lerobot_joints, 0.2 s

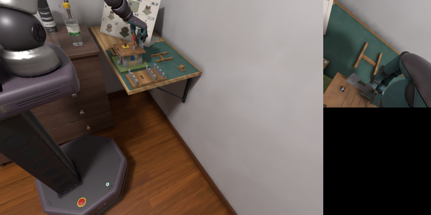R joints -48 34 -29 111 -47 13 83, 538 138 916, 1 -6 -100, 97 -22 2, 2, tips 15 37 124, 24 54 126, 6 55 125, -10 43 56, -22 42 51. Torso joints 681. Base. Camera 68 -573 1293, 48 49 -73, 77 -63 9
{"j1.pos": -47.7, "j2.pos": 34.0, "j3.pos": -29.4, "j4.pos": 111.5, "j5.pos": -47.5, "j6.pos": 12.9, "j7.pos": 83.0, "grip.pos": 2, "thumb_x.pos": 14.5, "thumb_y.pos": 37.4, "thumb_z.pos": 124.3, "index_x.pos": 23.7, "index_y.pos": 53.6, "index_z.pos": 125.7, "middle_x.pos": 5.8, "middle_y.pos": 54.5, "middle_z.pos": 124.7, "ring_x.pos": -9.8, "ring_y.pos": 42.7, "ring_z.pos": 56.0, "little_x.pos": -22.0, "little_y.pos": 41.7, "little_z.pos": 51.1, "t1.pos": 681.2, "forward.pos": 0.0, "left.pos": 0.0, "turn_left.pos": 0.0}

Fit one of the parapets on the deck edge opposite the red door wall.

{"j1.pos": -48.0, "j2.pos": 34.8, "j3.pos": -29.9, "j4.pos": 111.4, "j5.pos": -47.6, "j6.pos": 12.2, "j7.pos": 83.5, "grip.pos": 0, "thumb_x.pos": 16.6, "thumb_y.pos": 47.7, "thumb_z.pos": 121.2, "index_x.pos": 22.5, "index_y.pos": 47.1, "index_z.pos": 123.0, "middle_x.pos": 5.5, "middle_y.pos": 49.9, "middle_z.pos": 122.3, "ring_x.pos": -9.9, "ring_y.pos": 42.8, "ring_z.pos": 55.7, "little_x.pos": -21.6, "little_y.pos": 41.8, "little_z.pos": 51.2, "t1.pos": 681.2, "forward.pos": -0.1, "left.pos": -0.1, "turn_left.pos": 0.0}
